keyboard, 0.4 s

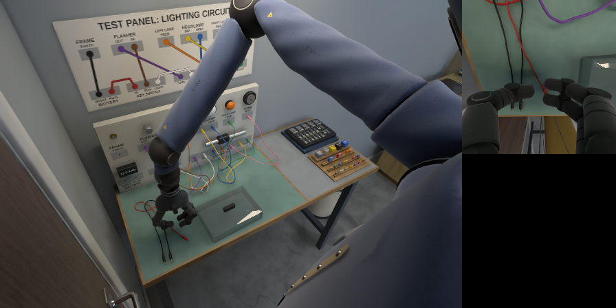R -181 852 538, -1 100 -4, 92 3 40, 14, tips 0 -19 159, 15 18 160, -15 18 160. Base. Camera 912, 2 68 74, 100 -3 0

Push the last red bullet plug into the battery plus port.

> d17 f24 s19 i2 q30 j1
